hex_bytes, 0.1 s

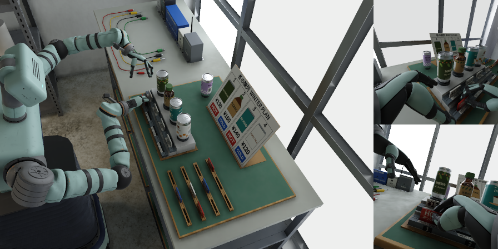R -165 1048 980, 22 73 65, 89 -42 17, 0, tips 16 50 97, 18 60 106, 2 59 105. L -171 974 1079, 7 71 -70, -99 0 -10, 74, tips 13 5 105, 18 -80 107, 4 -84 106. Base. Camera 1089, 3 78 63, 100 -4 0

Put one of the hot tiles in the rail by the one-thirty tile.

800800800800800800FFF80080080080080080080080080080080080080080080012D800800800800800800800800800800800800
